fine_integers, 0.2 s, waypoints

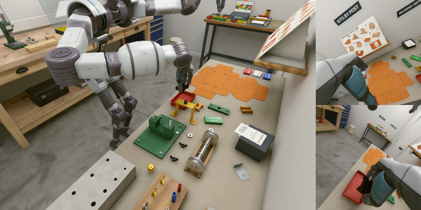R 666 -216 142, 1 -1 -100, 13 99 0, 49, tips 20 22 153, 34 93 155, 9 90 154. L 659 164 462, 0 0 -100, -100 0 0, 119, tips 22 14 152, 30 -130 154, 6 -130 154. Base. Camera 876 -1007 656, -32 71 -63, 91 42 0
66572,-21614,14244,2065,31204,-87,4920,1976,2174,15312,3356,9265,15465,913,9002,15442,65887,16396,46207,22194,-22200,52,11900,2151,1364,15191,2991,-12961,15359,582,-13013,15448,0,0,0

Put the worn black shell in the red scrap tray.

66731,-19110,10564,2295,31178,-109,3466,2115,4216,14993,3251,8162,15271,815,8015,15155,65920,16384,46185,22189,-22198,57,11900,2151,1364,15191,2991,-12961,15359,582,-13013,15448,-8,5,-2
